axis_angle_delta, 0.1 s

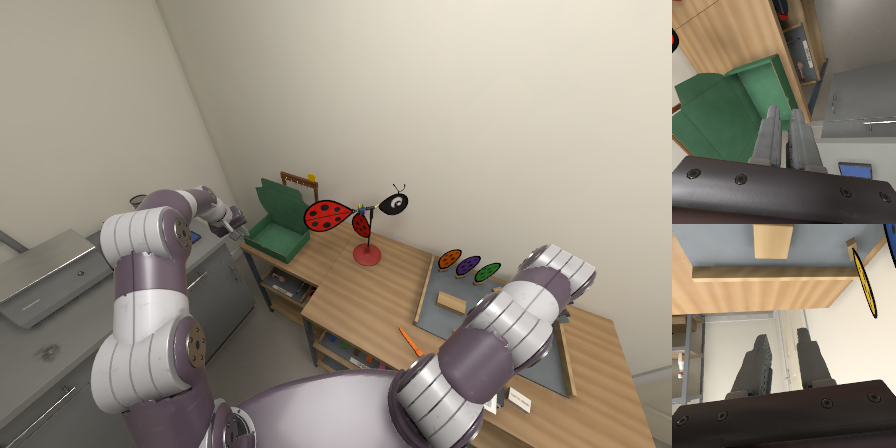R 218 -782 226, -26 -66 -71, 93 -37 1, 30. L 613 215 370, 33 -18 -93, -31 91 -29, 12. Base. Camera 23 -16 937, 71 -12 -69, -17 -99 0

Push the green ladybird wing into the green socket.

right position: 0.0 0.0 -0.1
left position: 0.1 0.0 0.0
base: -1.9 -2.2 6.8
